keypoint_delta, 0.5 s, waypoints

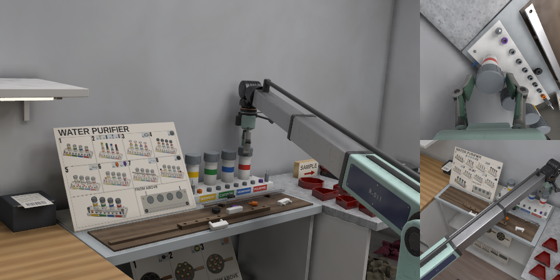R 157 348 1840, 0 100 0, 3 0 -100, 64. Base. Camera 495, 1 17 99, 100 -6 0

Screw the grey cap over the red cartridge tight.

R500500500494500481505500519 B500500500
